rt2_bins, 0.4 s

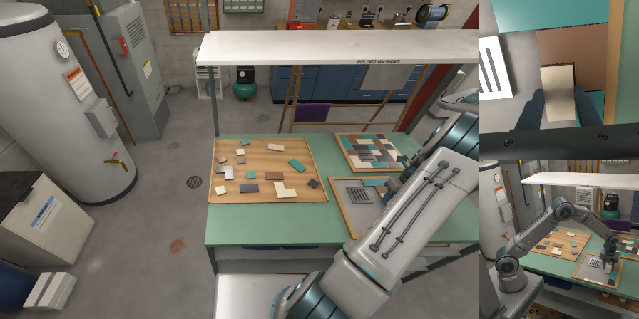R 450 -427 30, 0 0 -100, 4 -100 0, 38. Base. Camera 4 151 717, 69 1 -72, 2 -100 0

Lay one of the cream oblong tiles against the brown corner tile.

0 128 128 128 128 128 128 132 128 128 128
